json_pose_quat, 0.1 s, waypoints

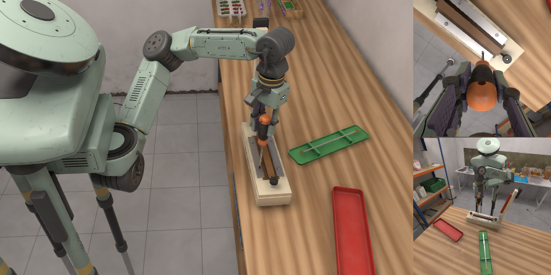R 624 84 237, 0 0 -100, 65 -76 0, 31. Base. Camera 443 -657 889, 2 73 -68, 100 -4 -1
{"arm": {"position": [0.624, 0.084, 0.237], "rotation": [0.001, 0.938, 0.345, -0.002], "gripper": 0.031}, "base": [0.000, 0.000, 0.000]}

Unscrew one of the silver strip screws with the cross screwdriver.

{"arm": {"position": [0.622, 0.085, 0.236], "rotation": [-0.002, 0.761, 0.648, 0.000], "gripper": 0.022}}
